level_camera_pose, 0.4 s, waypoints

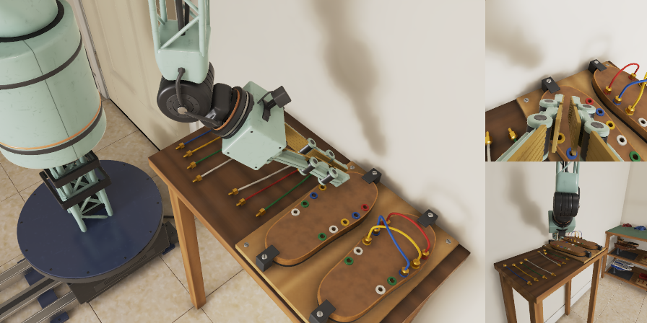R 179 672 556, 79 61 -1, 0 -2 -100, 10. Base. Camera 760, 0 75 66, 100 0 0
R545668389579561499500498400010 B500500500

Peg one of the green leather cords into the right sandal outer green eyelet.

R539669398577552537543500410010
